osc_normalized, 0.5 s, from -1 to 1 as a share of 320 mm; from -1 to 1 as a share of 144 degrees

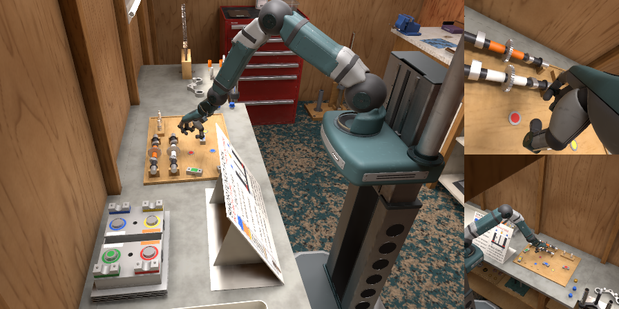R 574 -320 86, 0 1 -100, 83 -55 -1, 23, tips 17 21 106, 17 73 108, 6 43 74. Base. Camera 533 873 846, -8 -81 -58, -100 9 2

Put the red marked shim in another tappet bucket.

[0.007, -0.013, -0.080, -0.002, 0.001, -0.002, 0.53, 0.000, 0.000, 0.000, 0.000, 0.000, 0.000, 0.000, 0.000, 0.000, 0.000, 0.000, 0.000]
